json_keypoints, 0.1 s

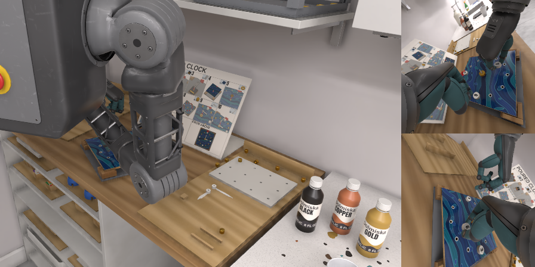R 416 19 965, 2 -21 -98, 100 9 0, 8, tips 15 30 125, 15 62 126, 7 45 62, -10 43 56. L 536 67 1005, 0 0 -100, 10 100 0, 0, tips 21 -44 80, 17 -47 124, 7 -44 74, -10 -40 66. Base. Camera -503 -438 1522, 88 15 -45, 20 -98 6
{"right": {"points": [414.3, 43.9, 1082.5, 402.6, 17.9, 965.1, 430.3, 20.4, 965.1], "thumb": [15.1, 30.4, 124.5], "index": [15.3, 61.7, 125.6], "middle": [6.7, 44.7, 62.4], "ring": [-10.0, 43.1, 55.6]}, "left": {"points": [535.5, 66.6, 1125.0, 536.7, 76.6, 1005.0, 534.8, 56.7, 1005.0], "thumb": [20.9, -44.2, 80.2], "index": [17.2, -47.4, 124.4], "middle": [6.6, -43.8, 74.5], "ring": [-9.7, -40.3, 66.2]}, "base": [0.0, 0.0, 0.000]}

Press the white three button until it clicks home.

{"right": {"points": [414.0, 72.0, 1076.8, 404.7, 46.8, 959.4, 424.7, 47.2, 959.4], "thumb": [16.1, 41.9, 121.6], "index": [17.0, 50.7, 122.4], "middle": [6.6, 44.2, 63.1], "ring": [-10.0, 42.7, 55.9]}, "left": {"points": [535.0, 66.7, 1124.7, 536.3, 76.5, 1004.7, 534.4, 56.6, 1004.7], "thumb": [20.9, -44.3, 80.0], "index": [17.1, -47.4, 124.7], "middle": [6.7, -43.8, 74.4], "ring": [-9.9, -39.8, 67.0]}}
